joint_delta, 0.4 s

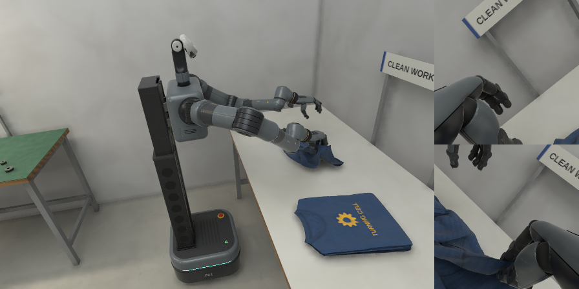R joints 82 77 -113 104 -8 -20 115, 652 -219 936, 32 9 -94, 91 25 33, 0, tips 15 36 124, 24 49 124, 6 49 125, -13 46 120. L joints 48 20 -44 85 0 -65 56, 730 12 1011, 41 -2 -91, -91 6 -41, 52, tips 17 -13 123, 27 -81 124, 6 -81 124, -16 -81 121. Torso joints 662. Base. Camera 78 -1249 1655, 7 86 -51, 98 -14 -11

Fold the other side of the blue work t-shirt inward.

R502500499502501498499500t503522492i499488496m500493496r500500500 L486517505522509513486501t500501500i500500500m500500500r500500500
